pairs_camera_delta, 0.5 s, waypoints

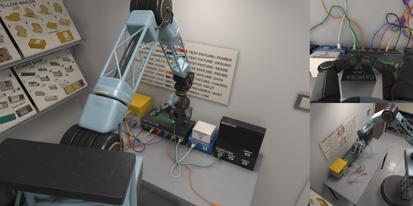R 120 99 1353, -9 83 55, -88 -32 35, 0, tips 0 -16 159, 30 119 162, 0 5 160, -30 123 158. Base. Camera 975, 2 -86 -52

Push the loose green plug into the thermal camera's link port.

position x=+2 y=+0 z=+6 rotation rx=+5.9 ry=-0.1 rz=-2.2 grip=+1 thumb thumb_x=+0 thumb_y=+4 thumb_z=-2 index index_x=+0 index_y=+7 index_z=-6 middle middle_x=+0 middle_y=-7 middle_z=-5 ring ring_x=+0 ring_y=+4 ring_z=-3 | base forward=+0 left=+0 turn_left=+0.0
